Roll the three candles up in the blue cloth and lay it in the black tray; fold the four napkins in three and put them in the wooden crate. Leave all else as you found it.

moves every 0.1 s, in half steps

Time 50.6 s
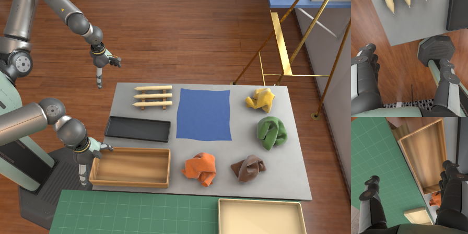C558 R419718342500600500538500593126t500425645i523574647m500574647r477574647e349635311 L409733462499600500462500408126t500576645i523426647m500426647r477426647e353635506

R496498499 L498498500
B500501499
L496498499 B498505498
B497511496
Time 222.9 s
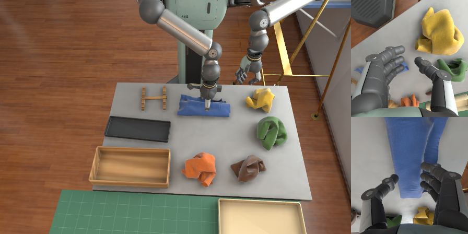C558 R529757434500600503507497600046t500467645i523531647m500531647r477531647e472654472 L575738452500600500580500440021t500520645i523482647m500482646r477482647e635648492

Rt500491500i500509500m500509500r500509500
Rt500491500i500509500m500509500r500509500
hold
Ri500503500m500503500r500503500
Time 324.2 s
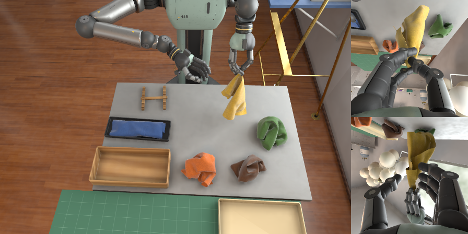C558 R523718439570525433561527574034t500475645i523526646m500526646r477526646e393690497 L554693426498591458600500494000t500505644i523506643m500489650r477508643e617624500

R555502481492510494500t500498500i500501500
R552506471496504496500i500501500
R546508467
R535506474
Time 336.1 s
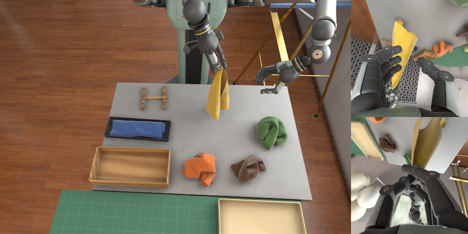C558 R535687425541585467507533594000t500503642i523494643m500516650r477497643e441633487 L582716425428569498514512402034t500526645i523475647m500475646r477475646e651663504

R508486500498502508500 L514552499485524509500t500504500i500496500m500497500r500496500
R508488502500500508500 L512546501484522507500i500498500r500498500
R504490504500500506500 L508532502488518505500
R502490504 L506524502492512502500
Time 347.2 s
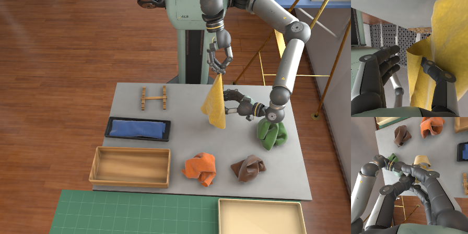C558 R537681417521589459405528511000t500503642i523494643m500516650r477497643e464617501 L546743427419526553445500417040t500530645i523472647m500472646r477472647e620686469

Lt500497499i500502500
Lt500499500i500501500
L498498504t500497500i500503500m500503500r500503500
Lt500495499i500502499
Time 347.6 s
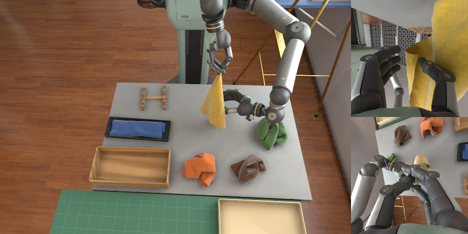C558 R537681417521589459405528511000t500503642i523494643m500516650r477497643e464617501 L546743427419526553445500417037t500528645i523473647m500473646r477473647e621686469

Lt500499500i500501500m500501500r500501500
Lt500498500i500502500m500502500r500502500
L498498504i500500501m500501500r500501500
Lt500495499i500502500m500503500r500503500
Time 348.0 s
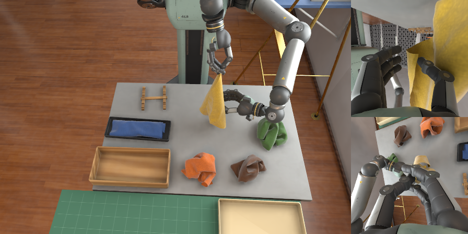C558 R537681417521589459405528511000t500503642i523494643m500516650r477497643e464617501 L546743427419526553445500417032t500525645i523475647m500476646r477476646e621686469

L496498504t500498500i500502500m500502500r500502500
L496498504t500496500i500506500m500505500r500505500
Lt500496501r500505500
L498498504t500495500i500506500m500505500r500505500
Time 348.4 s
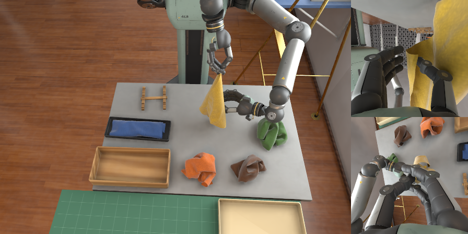C558 R537681417521589459405528511000t500503642i523494643m500516650r477497643e464617501 L545743428419526553445500417023t500521645i523480647m500480646r477481646e621686469

L498498506t500496500i500506500m500505500r500505500
Lt500495500i500506500m500505500r500505500
L496496504t500495500i500505500m500505500r500505500
Li500505500m500505500r500505500
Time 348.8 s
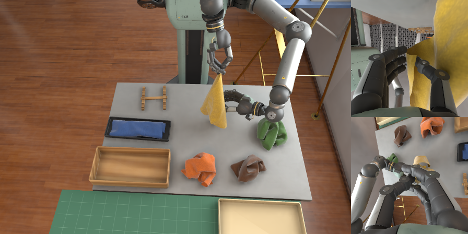C558 R537681417521589459405528511000t500503642i523494643m500516650r477497643e464617501 L545743428419526553445500417014t500516645i523486647m500485646r477485647e621686469

Lt500495500i500506500m500505500r500505500
L498498504t500495500i500506500m500505500r500505500
Lt500495500i500506500m500505500r500505500
Lt500495500i500506500m500505500r500505500
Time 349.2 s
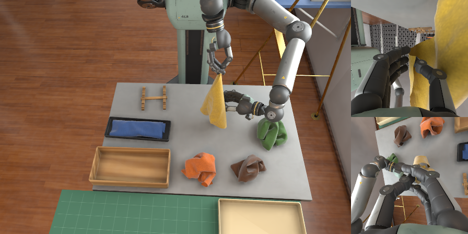C558 R537681417521589459405528511000t500503642i523494643m500516650r477497643e464617501 L545743428419526553445500417002t500511645i523493647m500491647r477492647e622686470

Lt500495500i500506500m500505500r500505500
Lt500495500i500506499m500505500r500505500
Lt500495500m500506500r500505500
Lt500494500m500507499r500505500
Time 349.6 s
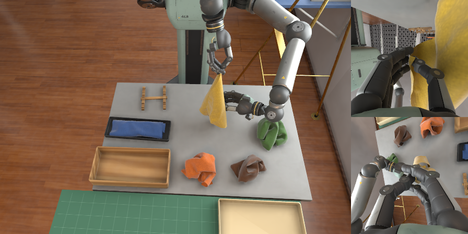C558 R537681417521589459405528511000t500503642i523494643m500516650r477497643e464617501 L545743428419526553445500417000t500509646i523499646m500493649r477497647e622686470

Lt500495498m500505498r500502499
Lt500488494i500505498m500509496r500504498
Lt500482491i500507497m500513494r500507496
Lt500481490i500508497m500515494r500508497
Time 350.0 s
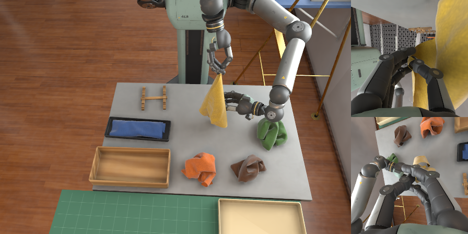C558 R537681417521589459405528511000t500503642i523494643m500516650r477497643e464617501 L545743428419526553445500417000t500506645i523504644m500491649r477503644e622686470

hold
Lr500503499
Li500501499
hold
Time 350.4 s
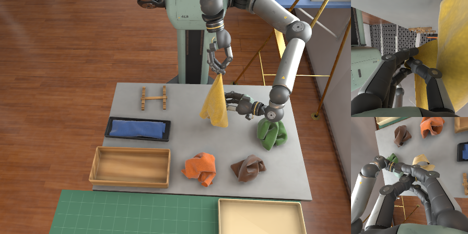C558 R537681417521589459405528511000t500503642i523494643m500516650r477497643e464617501 L545743428419526553445500417000t500502644i523508643m500490650r477507643e622686469

hold
hold
hold
hold
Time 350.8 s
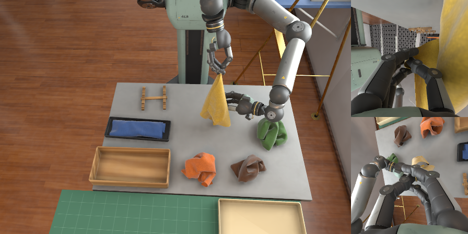C558 R537681417521589459405528511000t500503642i523494643m500516650r477497643e464617501 L545743428419526553445500417000t500502644i523508642m500490650r477507643e622686470

hold
hold
hold
hold
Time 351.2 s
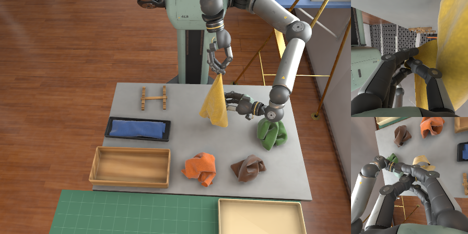C558 R537681417521589459405528511000t500503642i523494643m500516650r477497643e464617501 L545743428419526553445500417000t500502644i523508642m500490650r477507643e622686470

hold
hold
hold
hold
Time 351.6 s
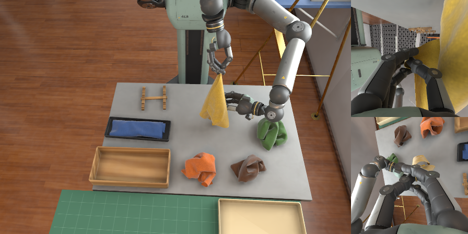C558 R537681417521589459405528511000t500503642i523494643m500516650r477497643e464617501 L545743428419526553445500417000t500502644i523508642m500490650r477507643e622686470

hold
hold
hold
hold
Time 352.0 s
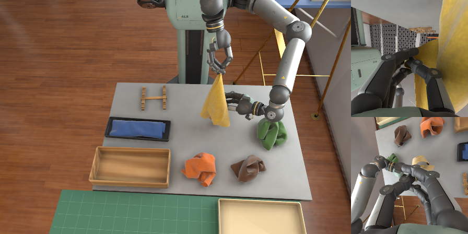C558 R537681417521589459405528511000t500503642i523494643m500516650r477497643e464617501 L545743428419526553445500417000t500502644i523508642m500490650r477507643e622686470

R496498502 L498498502500498500500
R490498501502506496500 L502494500498496496500
R482498499504512494500 L510488497494494492500
R474500498508516492500 L516478493491492488500
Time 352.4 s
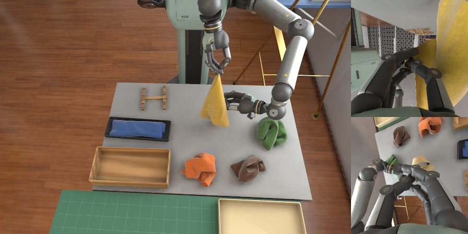C558 R534681417522589460406531517000t500503642i523494643m500516650r477497643e463618500 L547741427419531550448500415000t500502644i523508642m500490650r477507643e624684471

R466502496509522489500 L519474491489488485500
R459502492509528485500 L521470487487486483500
R457502491509530485500 L525466484485484481500
R455504493511530485500 L523464485485484479500
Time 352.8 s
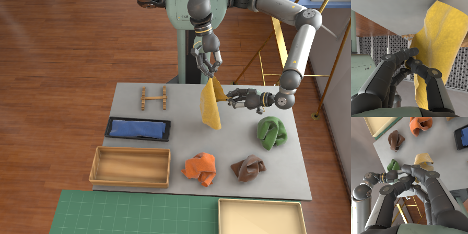C558 R526682414523590462416538538000t500503642i523494643m500516650r477497643e456619498 L552735424419546537457497410000t500502644i523508642m500489650r477507643e630676476

R457506493511530485500 L521462485483484479500
R459508492511530483500 L519460485485484479500
R461510492511532483500 L519458485485482479500
R462512494511532485500 L517458483485482479500
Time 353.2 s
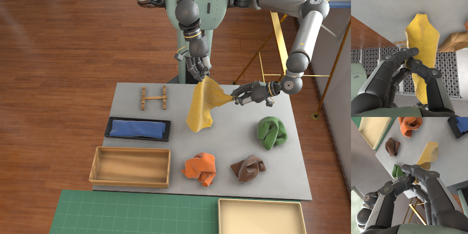C558 R518684412525590464433543560000t500504642i523494643m500516650r477497643e448623495 L557727419424562520469492405000t500502644i523508642m500489650r477507643e635668482

R464512494509530485500 L515458483485484479500
R466514494509530485500 L513456485485484479500
R466514494511532485500 L511454483485484479500
R470516496511530485500 L509454483485484479500m500518492
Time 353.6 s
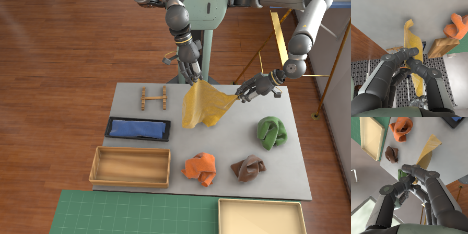C558 R512687411527590465451544575000t500504642i523494643m500516650r477497643e441627493 L560720415432573505477486404000t500502643i523508642m500489650r477507643e637660487

R470516496511530483500 L507454484485484479500
R472518496511530483500 L505450484485484479500
R474520496511530485500 L501450484485484479500t500488493
R476522495511532485500 L499450484483484479500
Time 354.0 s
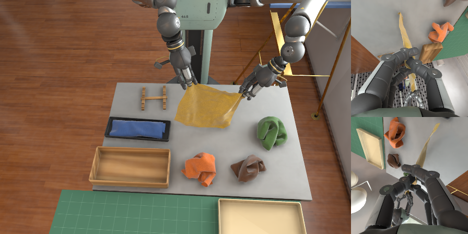C558 R505692409530589466477541588000t500504642i523494643m500516650r477497643e434631491 L561709410446583487487476404000t500501643i523508642m500489650r477507643e635652490

R478522495509530485500 L499450484485484479500
R480520497509528485500e478520493 L497452484485484481500
R482516499509524487500e484516495 L495458486487486483500
R486514499507520490500e488516493 L497468490491490486500
